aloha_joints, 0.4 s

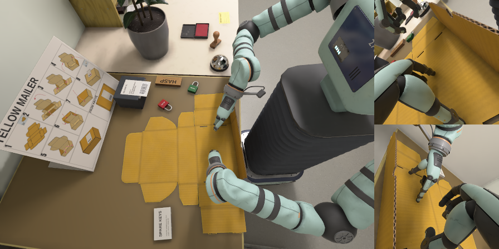R joints 51 20 -53 107 55 -81 52, 427 86 79, 11 13 -99, 64 75 17, 27, tips 12 12 90, 13 68 91, 5 36 62. L joints 30 39 -18 91 108 -101 -26, 460 215 10, 0 0 -100, -12 99 0, 62, tips 17 11 103, 16 -91 103, 5 -36 63. Torso joints 317. Base. Camera 520 371 680, 5 -44 -90, -100 4 -7
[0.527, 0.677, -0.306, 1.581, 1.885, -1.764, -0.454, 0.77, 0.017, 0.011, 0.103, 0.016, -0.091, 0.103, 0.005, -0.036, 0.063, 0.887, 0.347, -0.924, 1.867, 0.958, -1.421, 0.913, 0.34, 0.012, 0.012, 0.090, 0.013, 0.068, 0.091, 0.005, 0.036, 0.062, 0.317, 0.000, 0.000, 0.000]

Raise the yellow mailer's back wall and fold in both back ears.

[0.515, 0.668, -0.304, 1.568, 1.879, -1.759, -0.479, 0.58, 0.017, 0.005, 0.105, 0.018, -0.084, 0.106, 0.005, -0.036, 0.063, 0.874, 0.624, -0.856, 1.888, 1.350, -1.180, 0.368, 0.36, 0.012, 0.010, 0.090, 0.013, 0.068, 0.092, 0.005, 0.036, 0.062, 0.316, 0.000, 0.000, 0.000]
